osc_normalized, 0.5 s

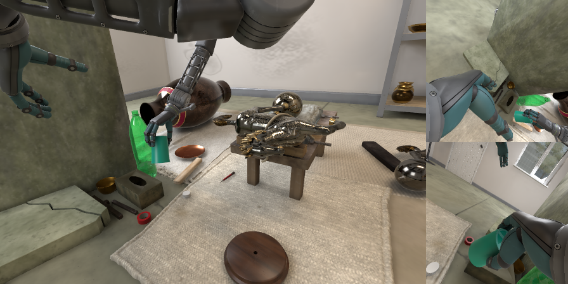R 171 -257 218, 31 19 -93, 91 23 35, 59, tips 15 11 124, 21 86 125, 4 86 125, -12 80 122. L 443 -23 500, -70 -48 -53, -71 42 56, 96, tips 15 12 123, 21 -106 124, 4 -106 125, -13 -107 122. Base. Camera 460 524 546, -53 -76 -39, -80 60 -7

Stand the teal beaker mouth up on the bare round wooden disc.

[0.112, 0.274, 0.332, 0.435, -0.284, -0.099, 0.08, 0.000, 0.000, 0.000, 0.000, 0.000, 0.000, 0.000, 0.000, 0.000, 0.000, 0.000, 0.000, 0.000, 0.000, 0.000, 0.000, 0.000, 0.000, -1.00, 0.000, 0.000, 0.000, 0.000, 0.000, 0.000, 0.000, 0.000, 0.000, 0.000, 0.000, 0.000, 0.000, 0.000, 0.000]
